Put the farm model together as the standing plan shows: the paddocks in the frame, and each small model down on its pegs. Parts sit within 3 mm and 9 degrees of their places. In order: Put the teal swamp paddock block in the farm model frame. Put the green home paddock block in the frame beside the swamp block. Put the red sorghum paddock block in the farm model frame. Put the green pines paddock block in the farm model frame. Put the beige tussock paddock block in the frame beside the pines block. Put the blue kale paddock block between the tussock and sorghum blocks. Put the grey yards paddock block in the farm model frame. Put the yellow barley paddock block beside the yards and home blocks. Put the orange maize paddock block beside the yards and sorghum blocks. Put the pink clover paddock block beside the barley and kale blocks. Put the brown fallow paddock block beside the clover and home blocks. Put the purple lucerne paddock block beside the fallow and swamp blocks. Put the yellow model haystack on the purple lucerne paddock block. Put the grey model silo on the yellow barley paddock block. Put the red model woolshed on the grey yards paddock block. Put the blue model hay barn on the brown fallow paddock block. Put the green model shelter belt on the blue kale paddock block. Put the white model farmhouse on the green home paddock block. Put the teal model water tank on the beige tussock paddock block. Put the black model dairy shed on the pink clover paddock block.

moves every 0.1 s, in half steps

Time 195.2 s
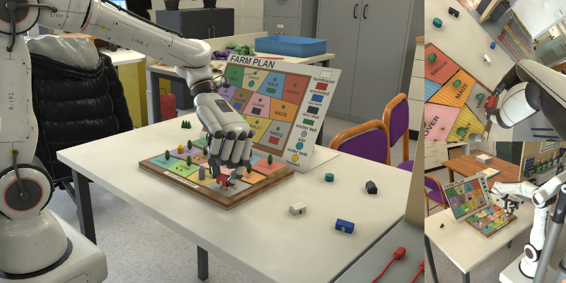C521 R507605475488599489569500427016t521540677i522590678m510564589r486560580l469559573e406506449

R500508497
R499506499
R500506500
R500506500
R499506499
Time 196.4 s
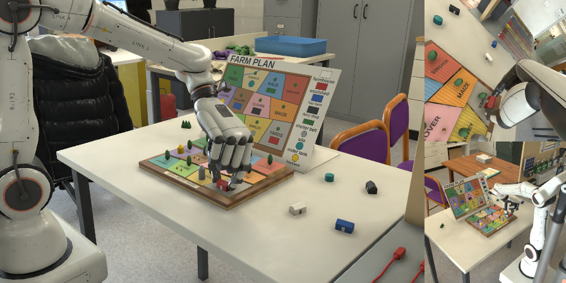C521 R507608475488599489569500428017t521539677i522591678m510564589r486560580l469559573e407507450

R499502499t500499500i500501500
Rt500498500i500502500
Rt500498500i500502500
R500498500t500495500i500506500m500499502r500499502l500499502
R500496500t500493500i500508500m500501505r500498506l500499504
R500492500i500507500m499499508r500498505l500498504
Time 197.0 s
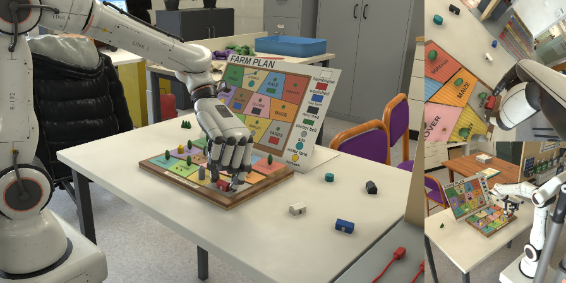C521 R507608475488599489569500428026t521533677i522598678m510563592r486559582l469558575e407507450

R499484499m499500508r500498509l502496505
R499478499m499500508l501498505
R499472499m500499507r500500506l501499504
R503468497m500499505r500500503
R524466485500496500500r500500502l501500503
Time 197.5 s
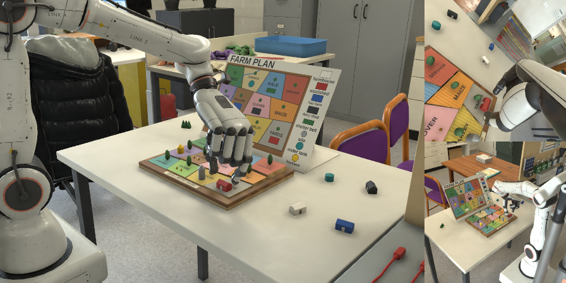C521 R507602474489599489569500428030t521530677i522602678m509562604r486557592l469555581e405506449

R550470468501494499500m500500502
R571482455504494496500r500500501
R584492449506492494500l500500501
R587498446504490493500l500500501
R587498446504490493500
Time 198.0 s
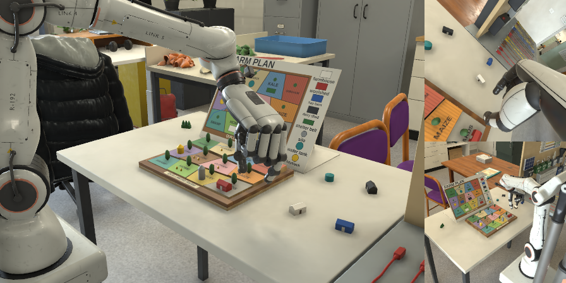C521 R527598463491599492574501433030t521530677i522602678m509562605r486557594l470555584e411507450

R587498446504492493500
R588498447503492492500
R588500447504490490500
R588498444506490492500
R588498444506492492500
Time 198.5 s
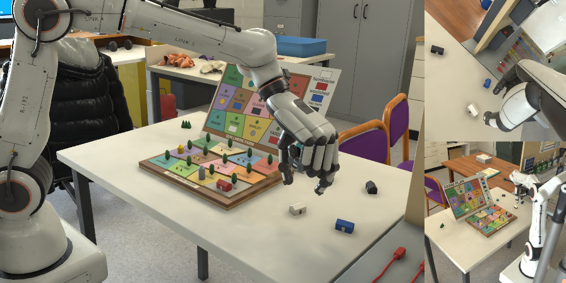C521 R551598449495600496580502440030t521530677i522602678m509562605r486557594l470555584e425510449

R585502447504492490500
R571520455503492492500
R556536465501494493500
R530540482
R510534493501500496500
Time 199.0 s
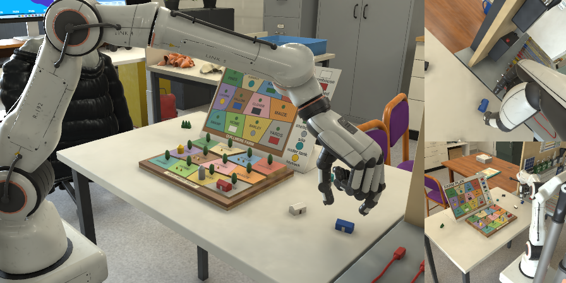C521 R569605438498600499583501445030t521530677i522602678m509562605r486557594l470555584e439516447

R500520500
hold
hold
hold
hold
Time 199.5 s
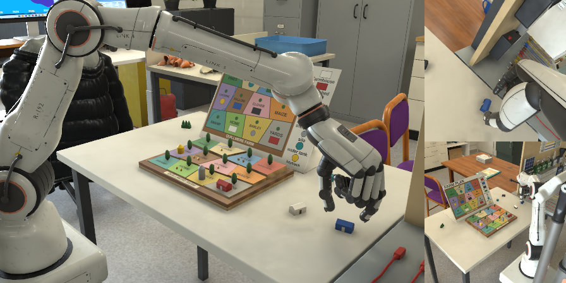C521 R569607438499600499583500445030t521530677i522602678m509562605r486557594l470555584e439516446

hold
hold
hold
R496498501
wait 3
R500514500
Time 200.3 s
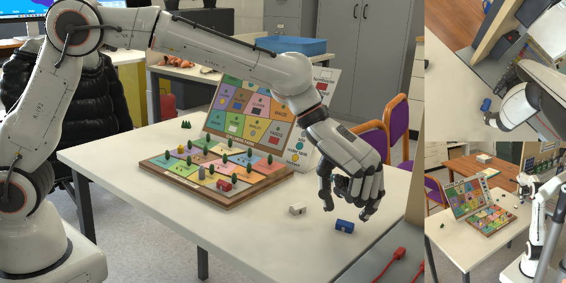C521 R569607438499600499583500445030t521530677i522602678m509562605r486557594l470555584e439516447

R501530499500500497500
R499534499
R497522500
R497510500
hold
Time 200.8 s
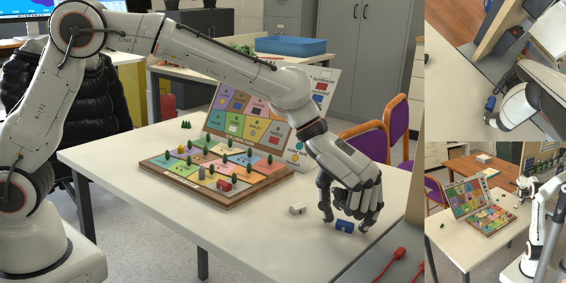C521 R569614438500600499583499445030t521530677i522602678m509562605r486557594l470555584e440517447

hold
hold
Rt500505500i499495500
hold
Rt500505500i500495500
Rt500504500i500494500
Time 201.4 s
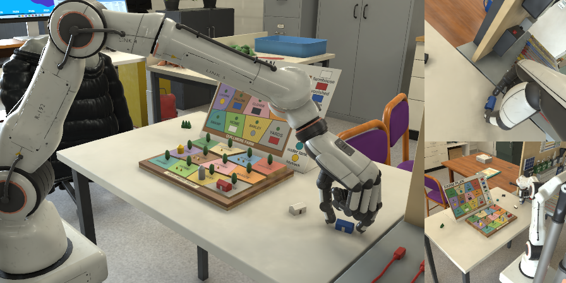C521 R569614438500600499583499445022t521536677i521598678m509562605r486557594l470555584e440517447

Rt500504500i500494500
Rt500504500i500494500
Rt500504500i500494500
Rt500505500i500494500
Rt500503499i500496499
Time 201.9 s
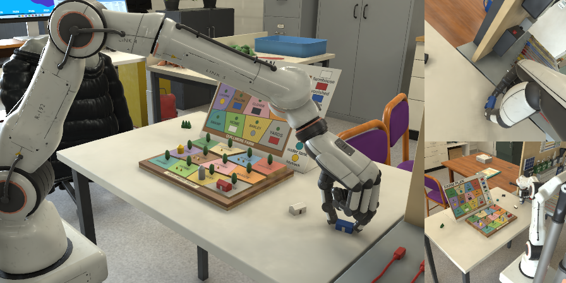C521 R569614438500600499583499445016t521539677i521591679m509562605r486557594l470555584e440517447

Rt501506498i501493497m500500497r500500497l501501498
Rt501510497i502490496m500499495r500500496l501501496
Ri501491497m500500495r500500496
R500486500m500500495r500500496l501501496
R500462500i501491498m500500495r500500496l501501497
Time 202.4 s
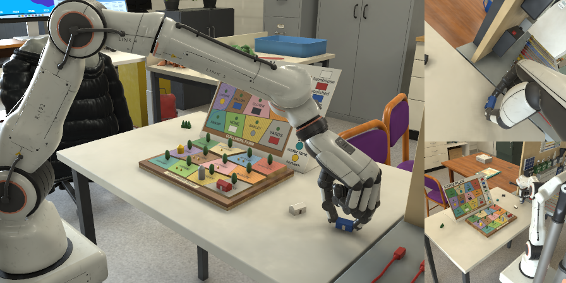C521 R569612438500600499583499445015t522540676i522590678m509562599r486557588l470557579e440517447

R493434504m500500496r500501496l501501497
R484412513m500500496r500501496l500501497
R467420532500502500500m500500496r500501496l500501497
R444452555499504501500
R430482569500504503500m500500496r499501496l500501497
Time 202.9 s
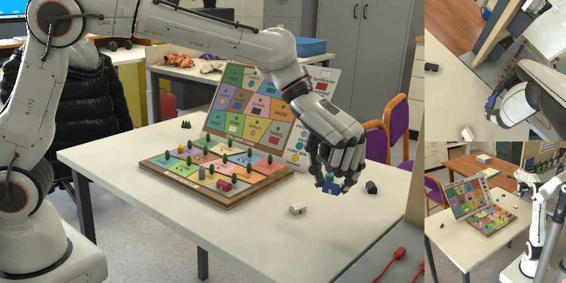C521 R562596445501600499582499443015t522540676i522590678m509562593r486558583l470558575e430512448

R426494573501504501500
R423498573500504503500m500501497r500502498l500501498
R423500573500504503500
R424502574500506503500m500502499r500502499
R423502576
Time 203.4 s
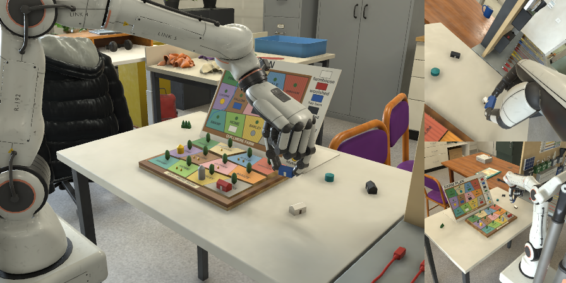C521 R540595467502600499579498439016t522540676i522590678m509564589r486560580l469559573e416508450

R424502574500504503500
R423500573501504504500
R424500574501504504500
R426502573501504504500
R424502574501504504500
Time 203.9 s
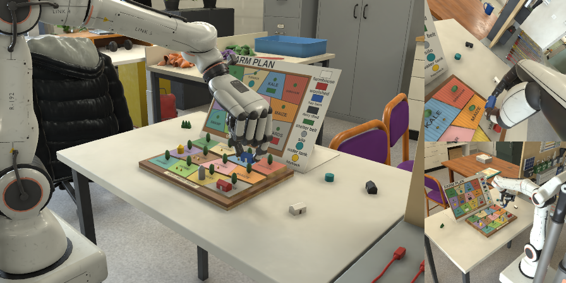C521 R520595487502600499577498436016t522540676i522590678m509564589r486561580l469560572e407507450

R424500574503504503500
R424500574501504501500
R423502573500504503500
R423502573501504504500
R424502574501504504500
